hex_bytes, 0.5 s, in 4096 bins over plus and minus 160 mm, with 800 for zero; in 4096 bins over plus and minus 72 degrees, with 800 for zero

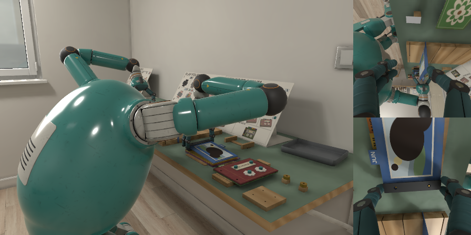R 94 338 984, -3 100 0, -84 -2 -55, 117, tips 0 -67 146, 12 67 147, -12 67 147. L -149 230 1218, 34 77 -54, 85 0 53, 62, tips 0 40 146, 12 -39 147, -12 -39 147. Base. Camera 378, 0 24 97, 100 0 0

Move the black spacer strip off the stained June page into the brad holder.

7FA80678C8008008003378008227FD8007EA7FF8007F47FF80080080080080080081C800800800800800800800800800800800800
